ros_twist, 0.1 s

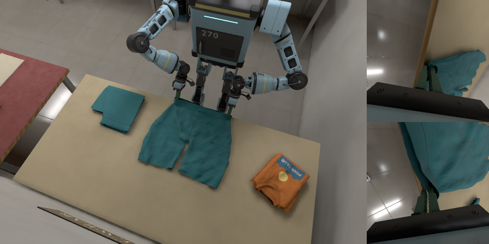R 343 -168 26, 56 -1 -83, 83 -1 56, 6. L 348 174 26, 55 1 -84, 84 1 55, 7. Base. Camera 1062 162 1239, -42 -17 -89, -33 94 -3

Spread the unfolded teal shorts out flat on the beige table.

right_twist: {linear: {x: 0.000, y: 0.000, z: 0.000}, angular: {x: 0.00, y: 0.00, z: 0.00}}
right_gripper: {position: 0.017}
left_twist: {linear: {x: 0.008, y: 0.004, z: -0.003}, angular: {x: 0.00, y: 0.00, z: 0.00}}
left_gripper: {position: 0.018}
cmd_vel: {linear: {x: 0.000, y: 0.000}, angular: {z: 0.00}}
